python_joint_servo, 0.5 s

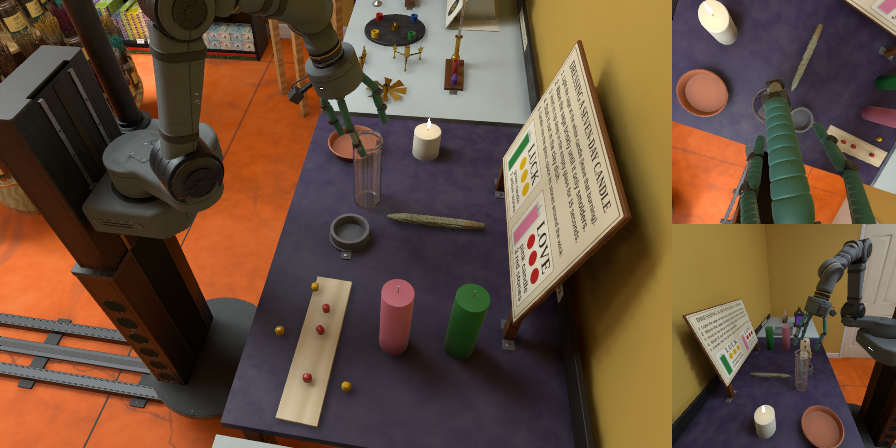R joints 24 -71 7 113 -27 53 -27, 487 172 236, 30 9 -95, 89 -38 25, 100. Torso joints 804. Base. Camera 615 -659 914, -15 64 -76, 98 18 -5
arm.servo_j([0.425, -1.247, 0.118, 1.975, -0.469, 0.919, -0.476])
arm.gripper.move(0.100)
torso.move(0.804)
base.move(0.000, 0.000, 0.000)

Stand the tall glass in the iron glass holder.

arm.servo_j([0.397, -1.229, 0.151, 1.961, -0.407, 0.885, -0.241])
